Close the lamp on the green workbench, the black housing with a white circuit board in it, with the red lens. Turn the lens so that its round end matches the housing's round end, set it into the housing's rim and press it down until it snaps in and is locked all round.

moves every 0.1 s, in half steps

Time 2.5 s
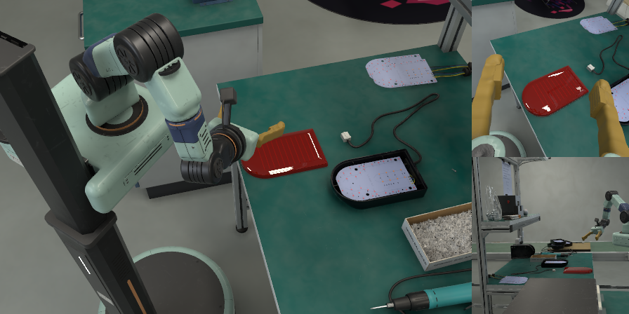C551 R502675416535543584590511457100e468602381

R500500500500500500490
R506516503494502509500
R517540507488508524500
R531568509479516539500
R541592509469528552500
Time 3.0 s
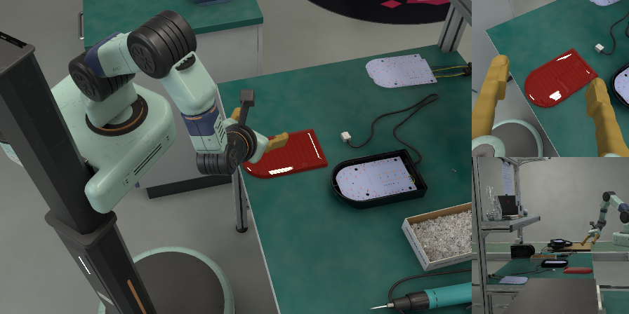C551 R507685418530558576583524449090e472604384

R545600510462538557500
R543594507459544552500
R538582504458550544500
R534572502456554535500
R530556501459554526500
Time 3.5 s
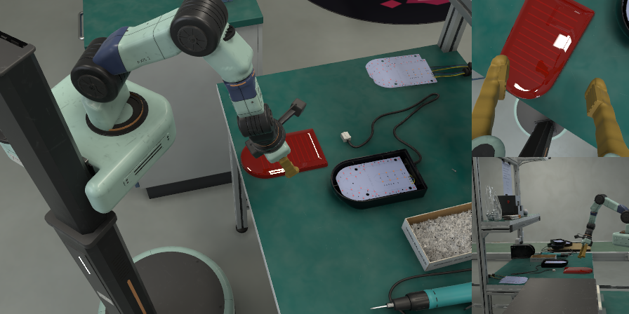C551 R517708420522590536541525412090e483608400

R526540502463552516500
R524528504464550508500
R523520506464554500500
R525512508465556492500
R518500511468554485500
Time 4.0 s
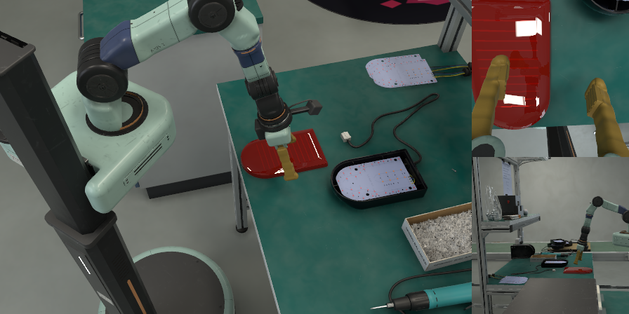C551 R523715421528596493492495400090e486611419

R516490515471552479500
R511482518475550469500
R506472523476552460500
R499460528478552452500
R489452531483548446500
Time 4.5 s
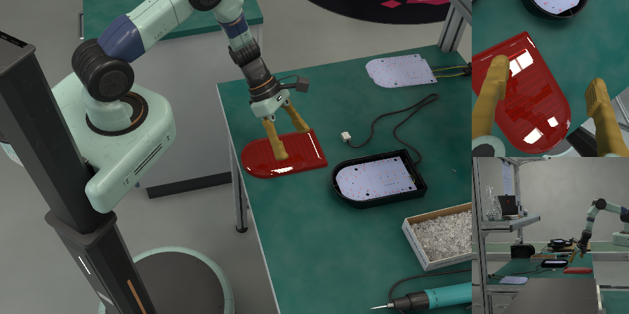C551 R524707427546577456444487418090e480615439

R483452528486538449500
R484458522491528458500
R490474512494518473500
R495490503
hold
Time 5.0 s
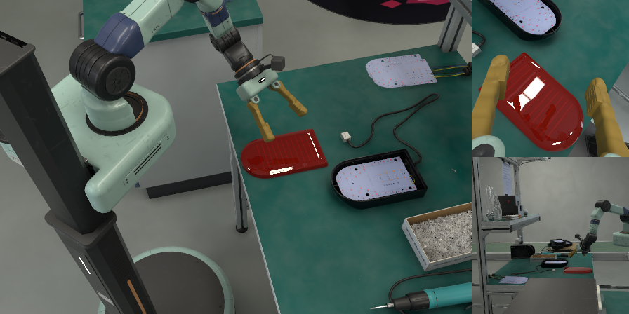C551 R521700432555561443428500431090e473618449

hold
hold
hold
R500502500
R500512500e500510500
R500526500e500526500
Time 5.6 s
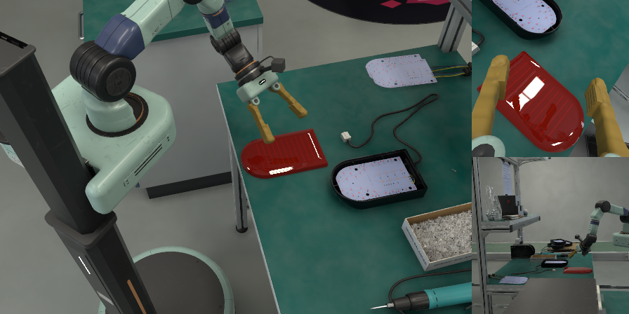C551 R521702431555561443428500431090e473619449

R500542500e500540500
R500552500e502550502
R500548500e502546500
R502542500e500540500
R500538500e500538500
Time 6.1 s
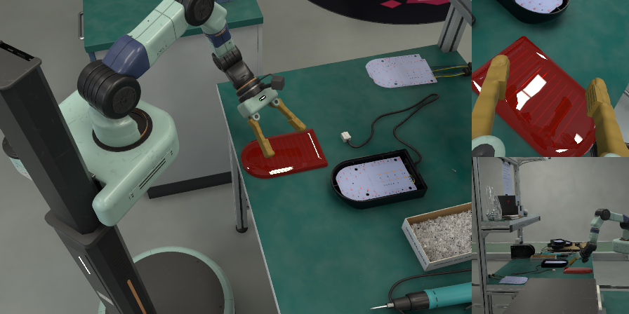C551 R521714431555561443428500431090e474631450

R500534500e498534498
R500520500e497522495
hold
hold
hold
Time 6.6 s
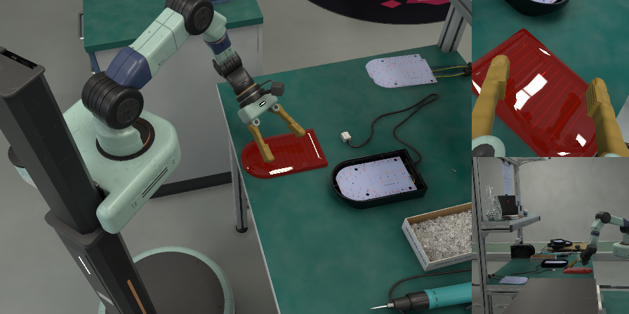C551 R521718431555561443428500431090e473636449

hold
R500502500
R500508500
R498516500
R498520500
R498518502
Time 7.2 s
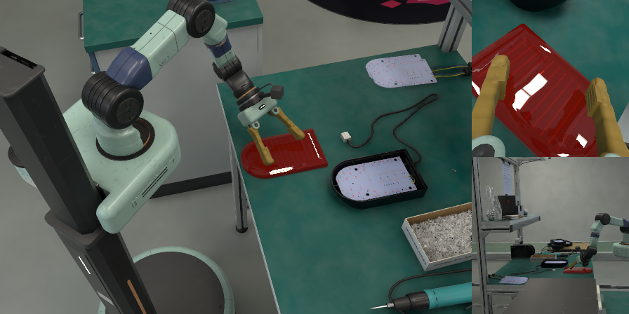C551 R521720431555561443428500431090e474638450

R493510505
R484506511
R470506523
R456506535
R446506546
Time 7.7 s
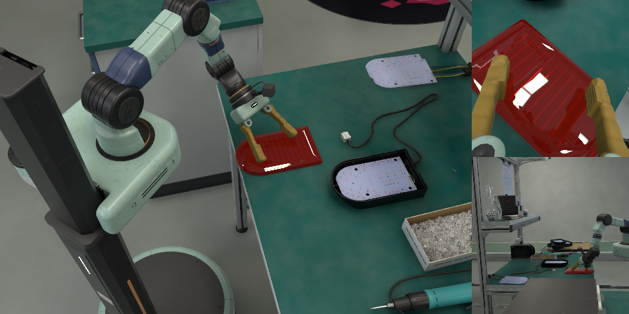C551 R515721435555560443428500431090e470639453

R441506547
R444508545
R451508538
R465506529
R477506518
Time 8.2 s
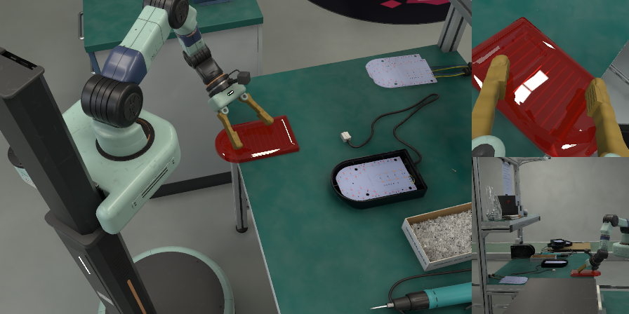C551 R502721445556560442428500430090e460640459

R488506512
hold
hold
hold
R498498502
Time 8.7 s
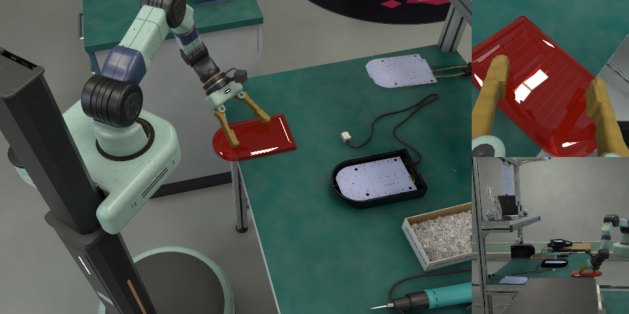C551 R501721446555560442428500431090e459640460

R496490501500496502500
R490476500489488502500
R482468499479478507460
R467470501464462510460
R457478503451448514460
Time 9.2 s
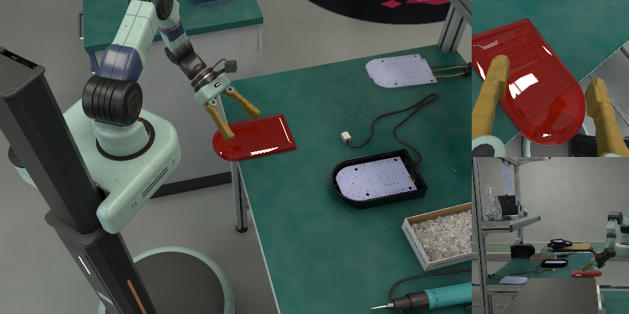C551 R496715447565553445446481418088e454636461

R454488507445444515500
R452494506441446514465
R453496504439446512500
R453500504438448510500
R450506506434452505500
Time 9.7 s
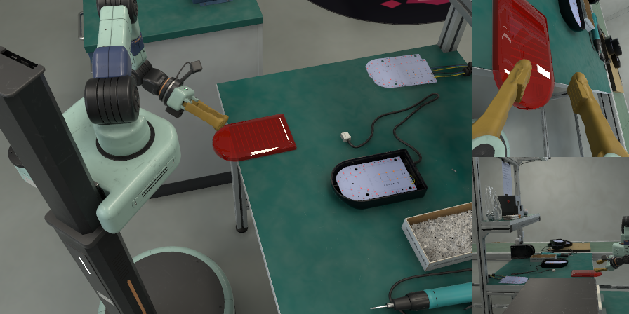C551 R483713448585533460491432427045e435642465

R452512506433454503500
R461522506433462503500
R469532503435470503500
R484542501437478504500
R498546500440486504500
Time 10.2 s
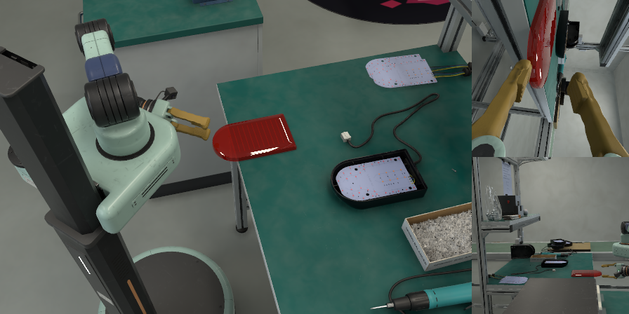C551 R474721449595514473508403479045e420659463

R513538496455494505500
R524526492473496504500
R530512491488498502500
R530504491
R523500494
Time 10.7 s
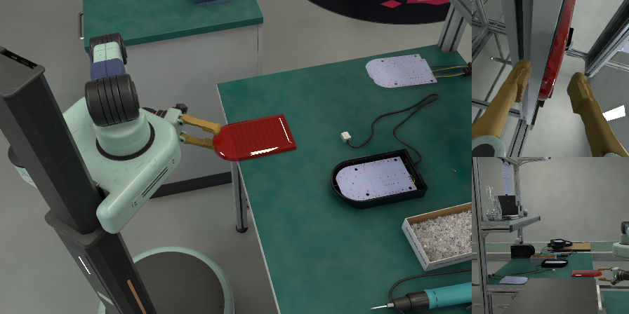C551 R481725447596510472510400497045e424668463

R515500496
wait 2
R500500500
hold
R502500500500500500460
R500500500500500500460
R500500500500500500460
hold
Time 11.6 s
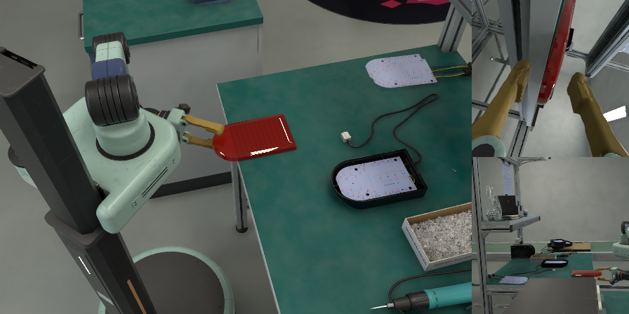C551 R482725447596510473510401497045e426668464

hold
R500500500500500500465
hold
hold
hold
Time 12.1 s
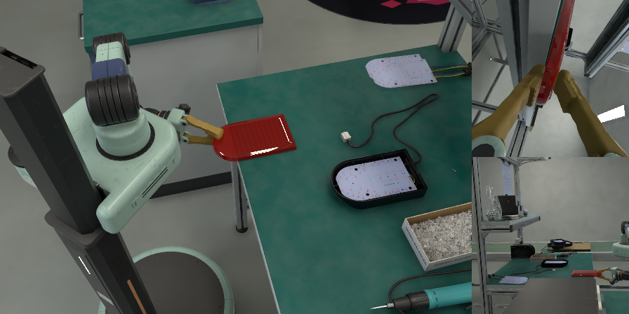C551 R483725447596509473509400497010e426669463

R502494500
R504484501
R508468501
R514452502
R519436505
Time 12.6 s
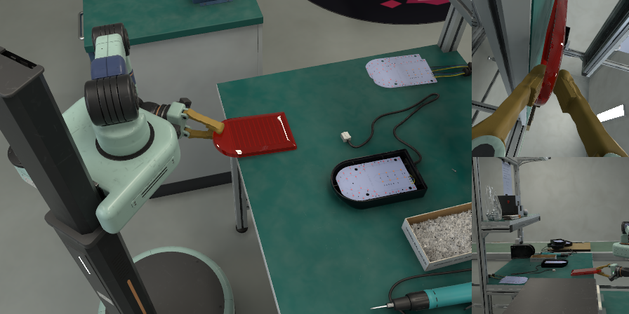C551 R484718447596509472509400497008e427662465

R523424506
R528416505498498502500
R532412503
R542420493496498501500
R555436477494500499500
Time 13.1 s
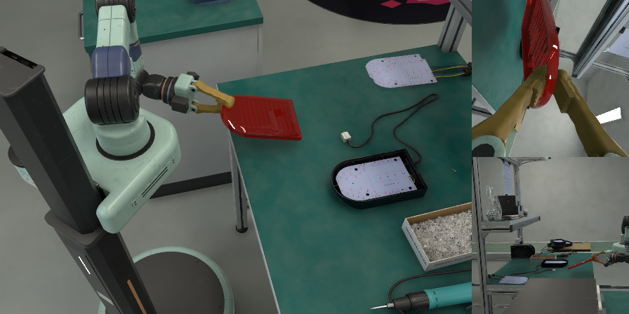C551 R492697448596511473511401499003e436640464

R572458459492500499500
R584476445492500499500
R590490436490498498500
R591496430490498498500
R591500428490498498500
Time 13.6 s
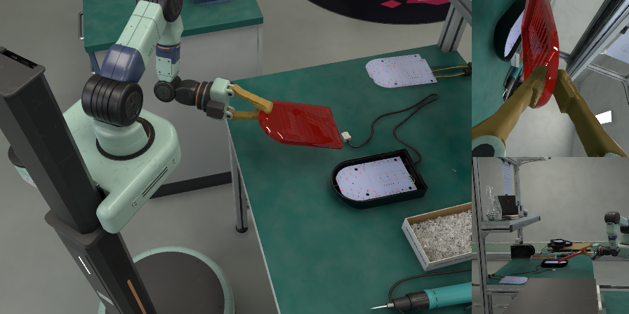C551 R514691434596508473511401507003e462636457

R591500430492498501500
R590502432492500501500
R586502433492500499500
R577502438492498499500
R568502444492498501500
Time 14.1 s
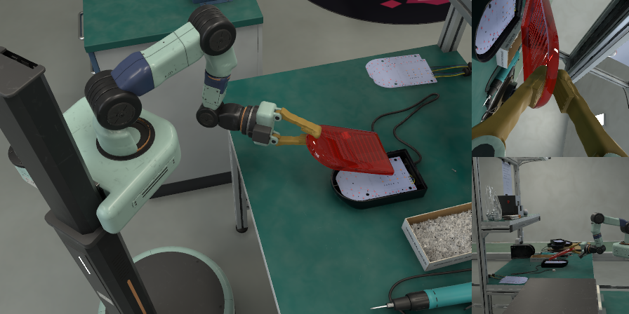C551 R538692416596506473510402514003e485638434

R549500460
R530500477
R514498490498500500500
hold
hold
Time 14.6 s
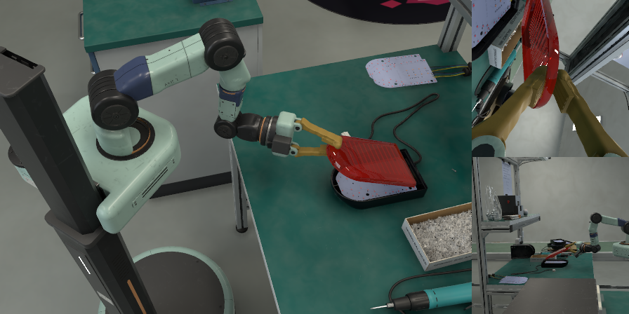C551 R546692410596506473511402517003e488638426

R500506498
R500514498502498500500
R498524500
R498532500504498501500
R494538499508500499500
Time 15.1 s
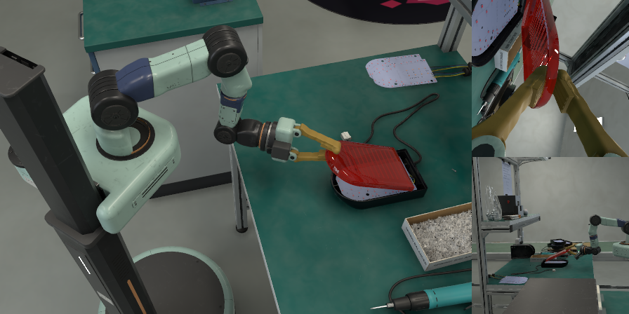C551 R545697410596506474511402516003e490642426

R488540498510502500500
R486546498513502504500
R486550498515502509500
R490548498516502511500
R492546499516502511500
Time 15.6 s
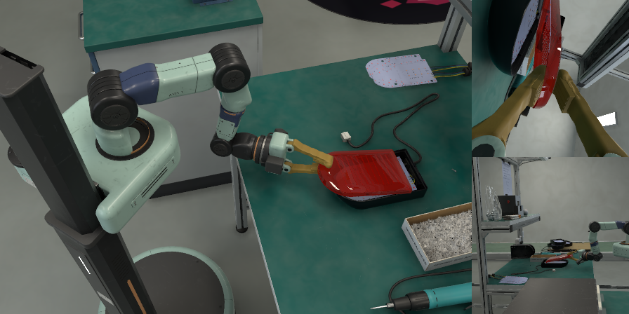C551 R542708409596507473509401505006e491653427

R494542497514502511500
R496538497512500510500
R496530499509500510500
R498522500507500509531
hold
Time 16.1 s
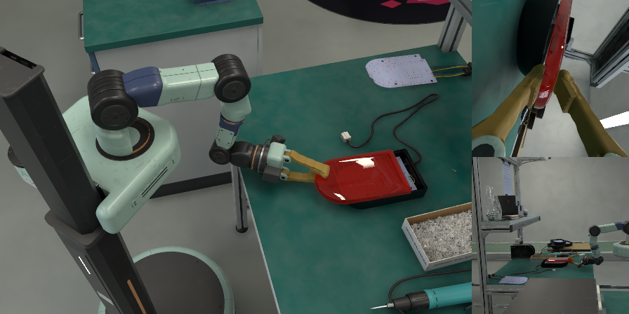C551 R541715409596509473509400497009e491659427

hold
hold
hold
hold
hold
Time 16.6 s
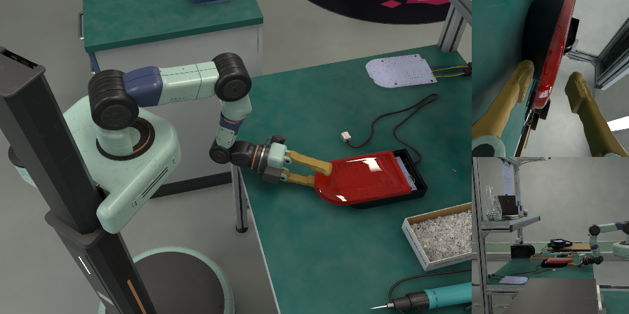C551 R541716409595513473513401496039e491657427

R500500500
hold
hold
R489500504
R477500506
R462498510502502500500
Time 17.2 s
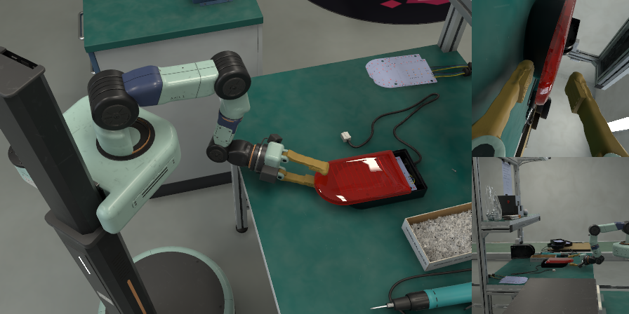C551 R539716410595514473513401496039e491657428

R455492513510504500500
R466478511529512499500
R483464503547520498500
R498456500560526496500
R509458497566530493530
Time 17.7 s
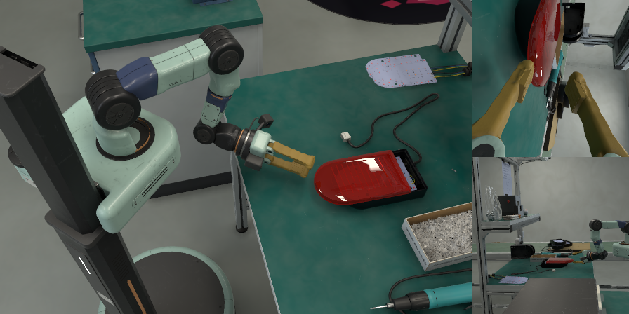C551 R532709412592523467510407464039e487646436

R527472494570534491500
R544488493573536490500
R556498493573540490500
R562504494571542488500
R570506493569544487500
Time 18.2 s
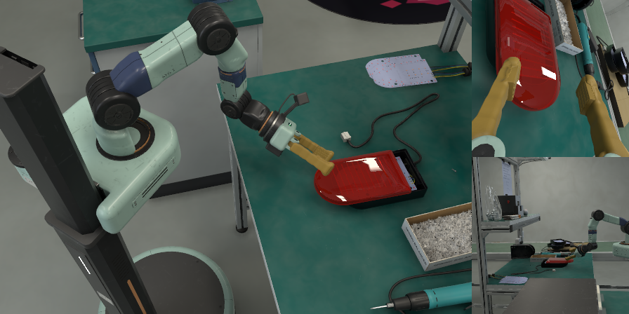C551 R543706410581540457480450416069e485633431

R574510492567546485500
R574514492563544486500
R566516493553538489500
R543518497534524491500
R520520499515512494500
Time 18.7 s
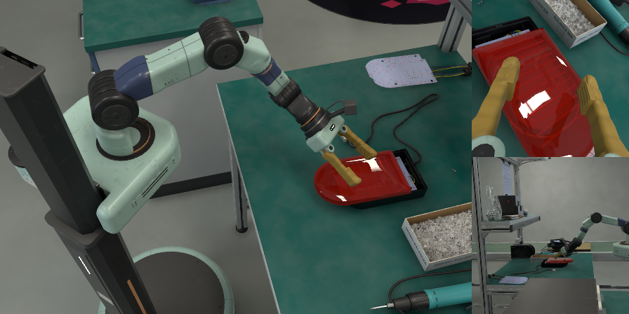C551 R560710408570555454446498416069e488638426

R506516499504504499500
R500510498
R500506498
hold
hold
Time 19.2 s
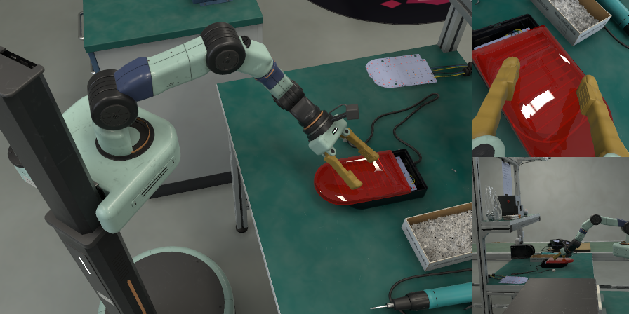C551 R561712408569555454444500417069e489640426

R508506501
R516506503
R524506504500498500500
R530506505
R533506508
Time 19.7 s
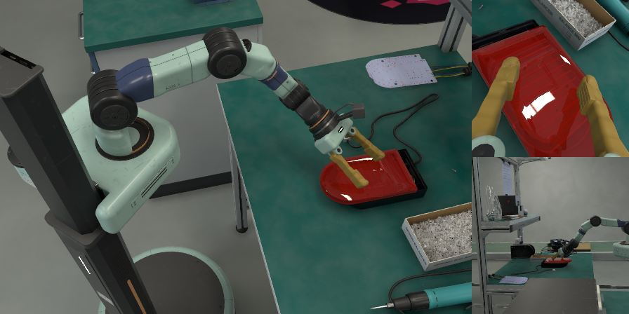C551 R565712409570555454445500417070e490643426

R531506507
R527506507
R521506506
R514506502
hold
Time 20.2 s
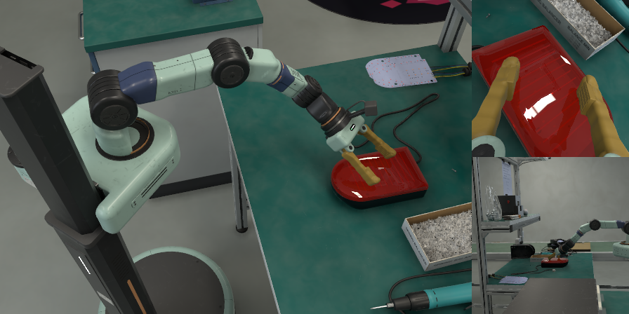C551 R571712410570555454445500417070e491649426

hold
R504508501500498502500
R504514501
R502518500
R502522500
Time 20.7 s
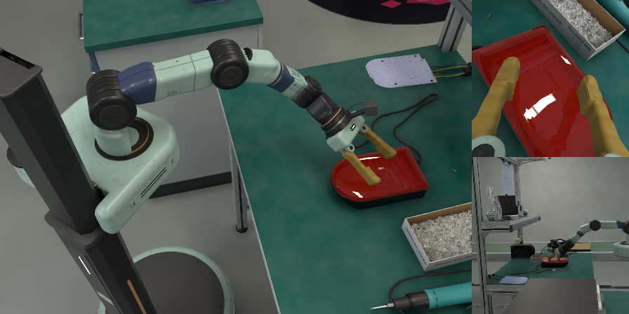C551 R571712410570555454445500416069e491650426

R502524500
R502526500502498502500
hold
R504528501
hold
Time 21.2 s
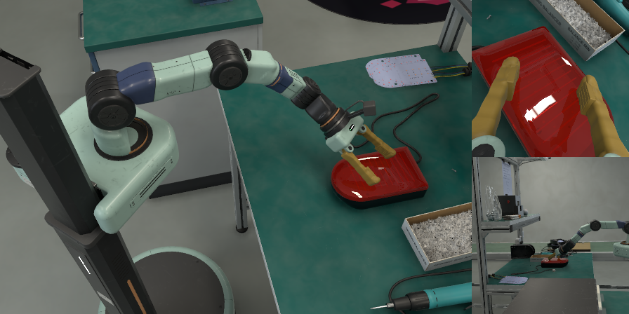C551 R571712411571554454445500416069e491650427

hold
R502518500
R498506502
R491484505
R478456511502500502530
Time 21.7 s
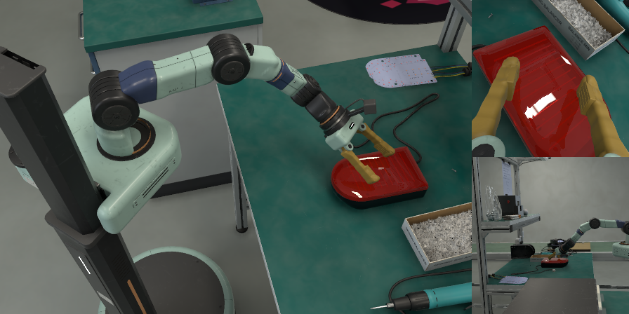C551 R570709411570555455446500416069e490646427

R459430517
R442424521
R435426524
R437432524
R450448518
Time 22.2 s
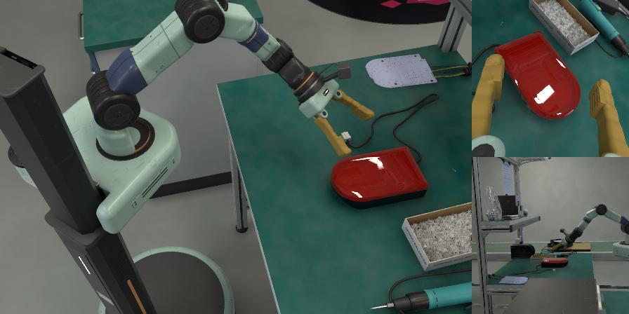C551 R555690417570556455446501416099e480624429

R468466511
R485484504
hold
hold
hold
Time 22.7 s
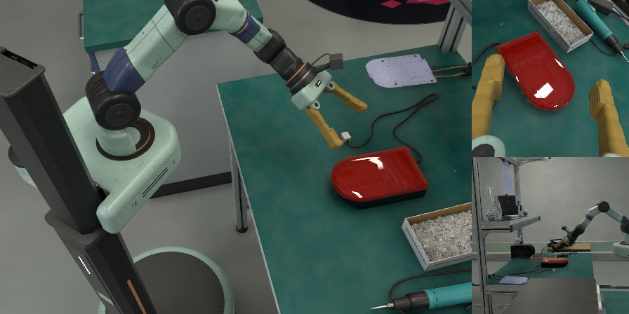C551 R552687418570556455445500416099e477620429

hold
hold
hold
hold
hold
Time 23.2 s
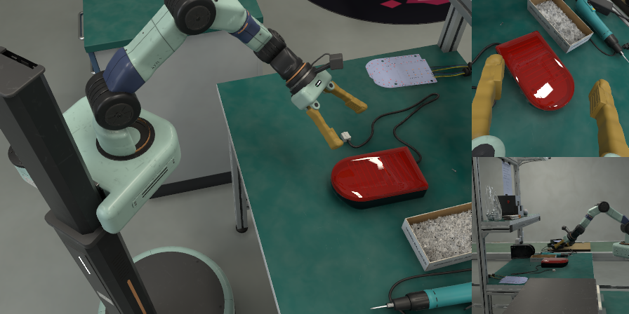C551 R552687418570556455445500416099e477620429

hold
hold
hold
hold
hold
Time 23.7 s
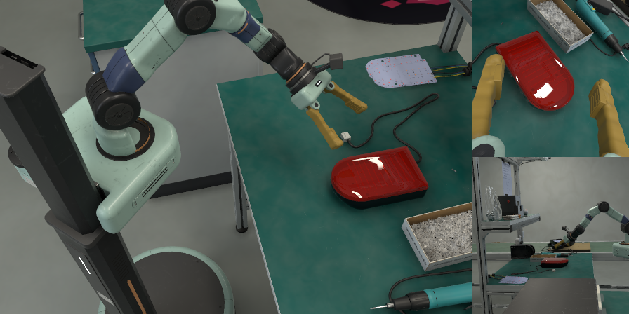C551 R552687418570556455445500416099e477620429

done
